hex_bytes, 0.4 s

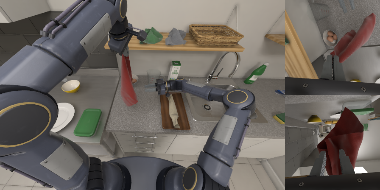R 26 492 505, -99 16 0, 0 0 -100, 27. L -78 231 476, 3 85 53, -43 49 -76, 2. Base. Head 3 48. Camera 693, 0 74 67, 100 0 0

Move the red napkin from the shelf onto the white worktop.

82472B9F771C72D7E6B96804806800800800800F70800800800800800
